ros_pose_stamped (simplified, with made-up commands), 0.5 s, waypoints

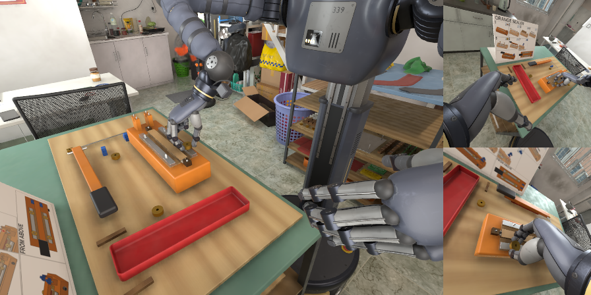R 497 -131 98, -1 0 -100, 93 -37 0, 18, tips 16 30 125, 23 63 125, 6 64 125, -9 40 61, -21 39 55. L 517 298 255, -36 -74 -57, -93 31 18, 96, tips 15 12 123, 21 -106 124, 4 -106 125, -13 -107 122, -28 -104 102. Base. Camera 766 371 441, -51 -67 -54, -78 63 -3
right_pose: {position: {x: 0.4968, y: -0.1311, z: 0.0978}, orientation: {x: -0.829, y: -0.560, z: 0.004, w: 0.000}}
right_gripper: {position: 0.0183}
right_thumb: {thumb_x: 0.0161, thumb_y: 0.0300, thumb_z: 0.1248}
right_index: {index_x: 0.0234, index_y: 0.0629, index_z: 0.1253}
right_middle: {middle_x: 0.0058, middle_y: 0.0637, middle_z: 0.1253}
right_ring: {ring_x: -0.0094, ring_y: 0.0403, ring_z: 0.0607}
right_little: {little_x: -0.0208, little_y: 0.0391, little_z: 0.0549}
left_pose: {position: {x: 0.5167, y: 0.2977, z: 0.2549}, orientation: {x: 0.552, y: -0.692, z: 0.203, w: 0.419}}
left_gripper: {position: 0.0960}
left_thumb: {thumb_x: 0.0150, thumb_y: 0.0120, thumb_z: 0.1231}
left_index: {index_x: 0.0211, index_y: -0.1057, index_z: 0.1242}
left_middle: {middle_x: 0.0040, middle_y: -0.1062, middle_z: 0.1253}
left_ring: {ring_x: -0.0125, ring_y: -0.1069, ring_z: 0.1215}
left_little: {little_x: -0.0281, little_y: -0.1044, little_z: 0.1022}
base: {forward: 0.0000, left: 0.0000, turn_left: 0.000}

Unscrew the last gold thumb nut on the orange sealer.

right_pose: {position: {x: 0.4973, y: -0.1320, z: 0.0978}, orientation: {x: -0.468, y: -0.884, z: 0.001, w: -0.001}}
right_gripper: {position: 0.0039}
right_thumb: {thumb_x: 0.0160, thumb_y: 0.0444, thumb_z: 0.1209}
right_index: {index_x: 0.0225, index_y: 0.0573, index_z: 0.1238}
right_middle: {middle_x: 0.0058, middle_y: 0.0588, middle_z: 0.1237}
right_ring: {ring_x: -0.0096, ring_y: 0.0417, ring_z: 0.0566}
right_little: {little_x: -0.0211, little_y: 0.0407, little_z: 0.0517}
left_pose: {position: {x: 0.5171, y: 0.2973, z: 0.2552}, orientation: {x: 0.552, y: -0.692, z: 0.202, w: 0.419}}
